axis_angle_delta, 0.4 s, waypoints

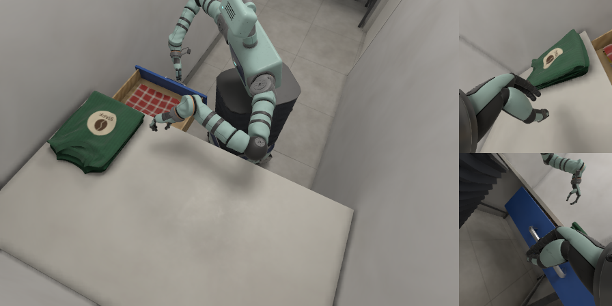R 392 -223 726, 10 36 -93, 24 90 37, 0, tips 12 35 104, 18 42 105, 4 41 105. L 578 232 963, 20 -4 -98, -96 17 -21, 29, tips 13 -18 104, 18 -60 106, 3 -60 105. Base. Camera 596 838 1898, -24 -39 -89, -93 35 10

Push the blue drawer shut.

right position: 0.1 -0.1 0.0; thumb: 0.1 0.3 0.0; index: 0.0 -0.3 -0.1; middle: 0.0 -0.1 0.0
left position: 0.0 0.0 -0.1; gripper: 2.9; thumb: 0.0 0.0 0.0; middle: 0.0 0.0 0.0
base: 0.0 0.0 0.0
